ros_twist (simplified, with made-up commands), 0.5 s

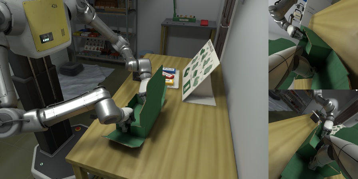R 569 -78 789, 16 14 -98, -7 99 13, 0, tips 18 43 122, 20 56 123, 7 49 66, -11 47 60. L 601 142 782, 52 0 -86, -3 100 -2, 0, tips 17 -44 134, 19 -57 135, 8 -57 133, -11 -47 60. Base. Camera 875 -633 1403, -37 76 -54, 90 44 0

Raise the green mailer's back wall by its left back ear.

right_twist: {linear: {x: -0.002, y: -0.008, z: -0.001}, angular: {x: 0.30, y: 0.47, z: -0.67}}
right_gripper: {position: 0.000}
right_thumb: {thumb_x: 0.000, thumb_y: 0.001, thumb_z: -0.002}
right_index: {index_x: 0.000, index_y: 0.000, index_z: 0.000}
right_middle: {middle_x: 0.000, middle_y: 0.000, middle_z: 0.000}
right_ring: {ring_x: 0.000, ring_y: 0.000, ring_z: 0.000}
left_twist: {linear: {x: 0.001, y: -0.001, z: 0.005}, angular: {x: 0.00, y: 0.00, z: 0.00}}
left_gripper: {position: 0.000}
left_thumb: {thumb_x: 0.000, thumb_y: 0.000, thumb_z: 0.000}
left_index: {index_x: 0.000, index_y: 0.000, index_z: 0.000}
left_middle: {middle_x: 0.000, middle_y: 0.000, middle_z: 0.000}
left_ring: {ring_x: 0.000, ring_y: 0.000, ring_z: 0.000}
cmd_vel: {linear: {x: 0.000, y: 0.000}, angular: {z: 0.000}}
